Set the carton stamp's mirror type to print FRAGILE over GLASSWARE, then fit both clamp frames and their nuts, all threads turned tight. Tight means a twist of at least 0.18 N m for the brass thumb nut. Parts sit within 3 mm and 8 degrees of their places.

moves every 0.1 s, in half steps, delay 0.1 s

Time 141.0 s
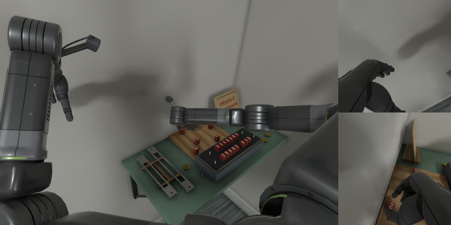C533 R518660462475588540585500553014t514526624i515567625m506543574r490541566l479539559e579602398 L430570368500600500560500420096t515512623i521394624m504394625r487393622l472396602e446574290

hold
R503510500
R503522500500498500500
R503528497
R503524497
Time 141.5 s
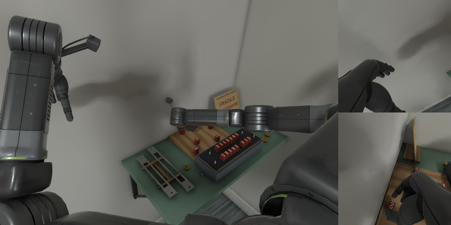C533 R518662462475588540585500553014t514526624i515567625m506543574r490541566l479539559e578603397 L430570368500600500560500420096t515512623i521394624m504394625r487393622l472396602e446574290

R501514499
hold
hold
hold
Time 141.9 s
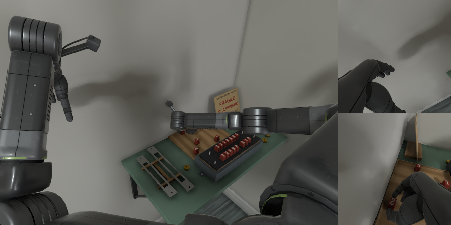C533 R518666462475588540584500554014t514526624i515567625m506543574r490541566l479539559e577604396 L430570368500600500560500420096t515512623i521394624m504394625r487393622l472396602e446574290

Rt501504500i500495500
hold
Ri500495500
Rt500503500i500495500
Rt500503500i501495500
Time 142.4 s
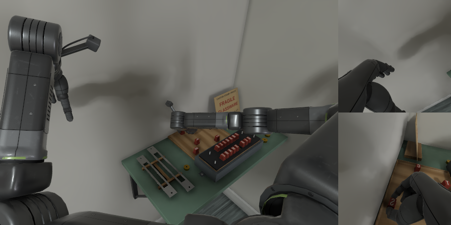C533 R518666462475588540584500554008t515530624i515563625m506543574r490541566l479539559e577604396 L430570368500600500560500420096t515512623i521394624m504394625r487393622l472396602e446574290

R503494500t500499500i500499500
R503482500t501505499i501494498m500500499r500500499l500501499
R504464499t501511497i501489496m500500497r500500497l500500498
R508440494500496500500t501515495i502487495l501500497e532484528
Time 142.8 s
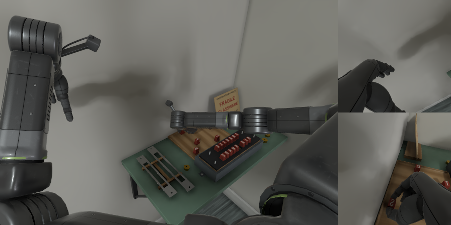C533 R518665462475588540584500554008t515529624i516561626m506543574r490541566l479539559e578604396 L430570368500600500560500420096t515512623i521394624m504394625r487393622l472396602e446574290

R515422490500490500500m500500497r500500497l501501497
R532420484500480503500t501515496i502487496m500500497r500500497l501501497
R545430476500470506500t501514496m500500497r500500497
R562442468500458506500m500500497r500500497l500500498
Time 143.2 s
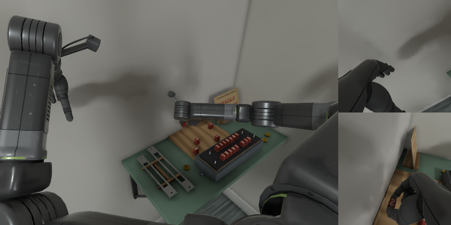C533 R521650460471588538580500560006t515531624i516560625m506544570r490541562l479540556e589601403 L430570368500600500560500420096t515512623i521394624m504394625r487393622l472396602e446574290

R577460457499444507500m500500497r500500497l500500498e660486526
R590476450500434508500e681474513
R595490444499430510500m500500497r500501497l500501498e688460495
R598498441496426510500e686442476
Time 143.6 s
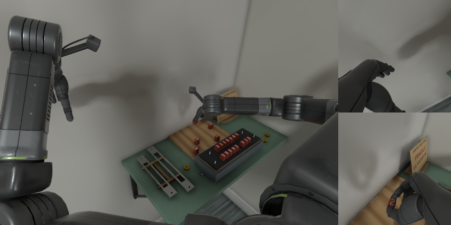C533 R535641452455586524552503585006t515532624i515560626m506544567r490540559l479540553e622598409 L430570368500600500560500420096t515512623i521394624m504394625r487393622l472396602e446574290

R598500441495424509500t502513496m500500497e673424461
R596500440493424507500e650408453
R594500440493424507500m500501498r499501499l500501499
R587500445493428507500
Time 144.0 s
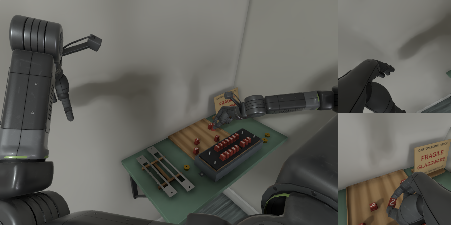C533 R555641438445583495502508600006t515532624i515560626m506544564r490541557l479541552e657584402 L430570368500600500560500420096t515512623i521394624m504394625r487393622l472396602e447574290

R566498460494446506500
R549498475496462504500
R538502478496470504500
R536502479497470503500
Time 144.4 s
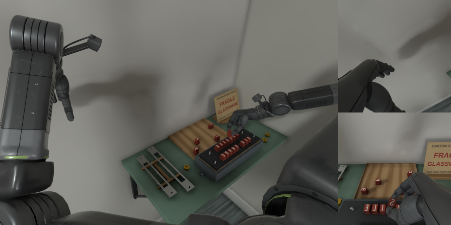C533 R569641428450581469462511592006t515532624i515560626m506545563r490542556l478542551e671570395 L430570368500600500560500420096t515512623i521394624m504394625r487393622l472396602e447574290

R536514479497470503500
R533534477497470503500
R525542483499478501500
R511534491
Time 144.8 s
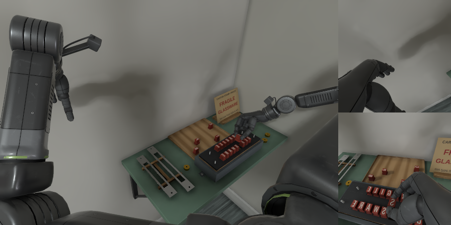C533 R577645424456579458443512582006t515532624i515560626m506545563r490542556l478542551e673567392 L430570368500600500560500420096t515512623i521394624m504394625r487393622l472396602e447574290

R501520496
hold
R500500497
hold
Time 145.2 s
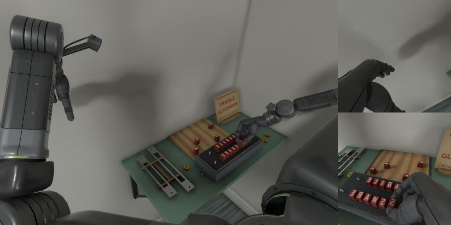C533 R579651423457579456440512579006t515532624i515560626m506545563r490542556l478542551e672569393 L430570368500600500560500420096t515512623i521394624m504394625r487393622l472396602e447574290

hold
R499502499500500497500
R499506499503502494500
R499506499506504494500
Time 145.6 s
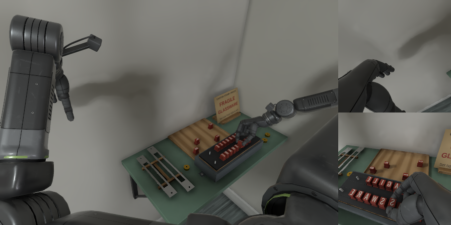C533 R579651423459579456440513579006t515532624i515560626m506545563r490542556l478542551e672570393 L430570368500600500560500420096t515512623i521394624m504394625r487393622l472396602e447574290

R499504501506504494500
R500502506503502497500
R500500503508500497500
R500500497515500495500
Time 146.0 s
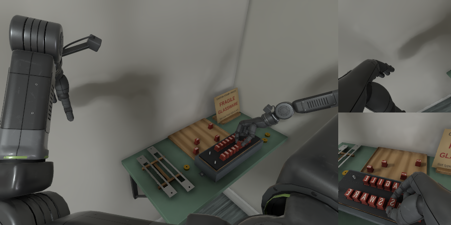C533 R579653424460582459442512581006t516531624i516560625m506545563r490542556l478542551e672570394 L430570368500600500560500420096t515512623i521394624m504394625r487393622l472396602e447574290

R500500492520500494500
R500500492523500494500
R500500492523500494500
R498502493515500495500
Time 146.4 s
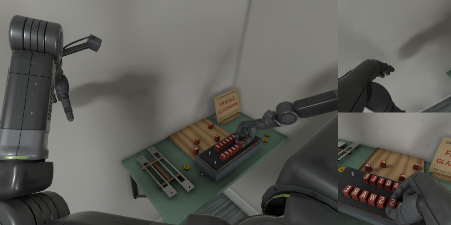C533 R578653423464589472442502581006t516531624i516560625m506545563r490542556l478542551e673569393 L430570368500600500560500420096t515512623i521394624m504394625r487393622l472396602e447574290

R499506496507500498500
R500508497
R501506499
hold
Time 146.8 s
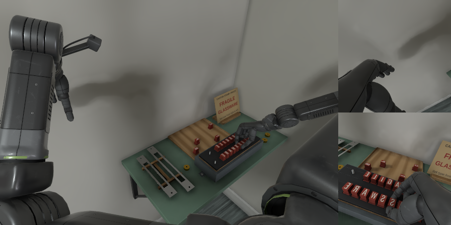C533 R578655422465590476442499581006t516531624i516560625m506545563r490542556l478542551e673570393 L430570368500600500560500420096t515512623i521394624m504394625r487393622l472396602e447574290

hold
Rt500507498i501493498
Rt500499500i500499500
Ri500501500
Rt500499500i500502500
Rt500498500i500502500
Rt500497500i500503500
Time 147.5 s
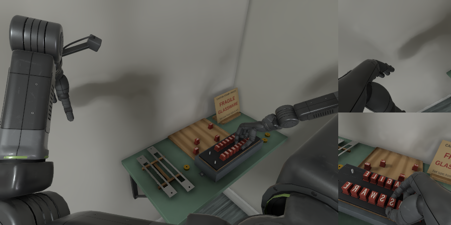C533 R578655422465590476442499582009t516529624i516562626m506545563r490542556l478542551e673570393 L430570368500600500560500420096t515512623i521394624m504394625r487393622l472396602e447574290

R499494499t500496500i499504500
R499486499t500496500
R499468499t500498500i500503500m500499503r500499502l500499502
R500450497t500501500m500500504r500499504l500499503
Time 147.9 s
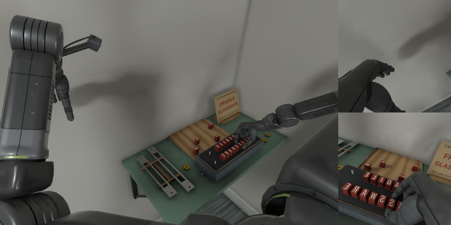C533 R578653422465590476442499582015t516525624i515566626m506545563r490542556l478542551e673570392 L430570368500600500560500420096t515512623i521394624m504394625r487393622l472396602e447574290

R500436497m500499508l501497504
R500430497r500499506l501499505
R500444497t499500500m500501504l500500503
R500464497m500500502r500500504l500500503
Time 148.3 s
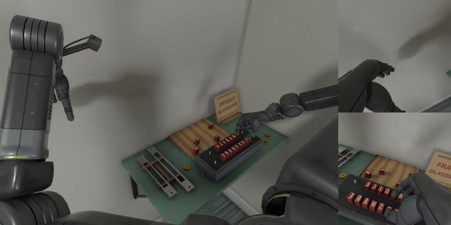C533 R578640422465591476442499582014t516527624i515567626m506544570r490540562l479539556e676564390 L430570368500600500560500420096t515512623i521394624m504394625r487393622l472396602e447574290

R499482499m500500502r500500502l501499502
Rm500499503r500500502l501499502
Rm500500502
Rm500500502l500500501
hold
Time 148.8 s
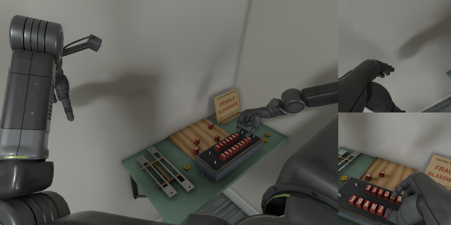C533 R578637422465590476442499582014t515526624i515567626m507544574r490540566l479539559e677562389 L430570368500600500560500420096t515512623i521394624m504394625r487393622l472396602e447574290

hold
R499498499
R497498497
hold
R499498499
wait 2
Rt500499501i500502500
